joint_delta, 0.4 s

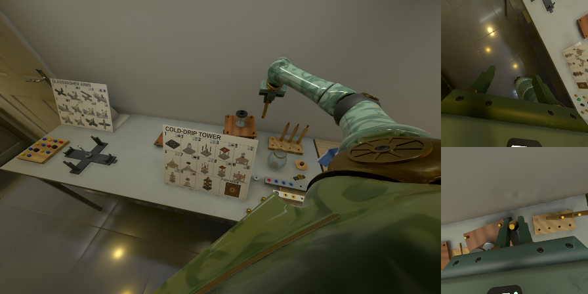R joints 47 69 -39 72 78 -86 72, 497 -646 279, 32 -35 -88, -74 -67 0, 17. L joints 111 90 -73 129 143 -125 83, 335 393 501, 37 0 -93, -1 -100 0, 78. Torso joints 457. Base. Head -36 49. Camera 94 -47 691, 53 -39 -75, -59 -80 0

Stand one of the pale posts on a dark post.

R632423478460500374539483 L499501499501498502499500 B500500500
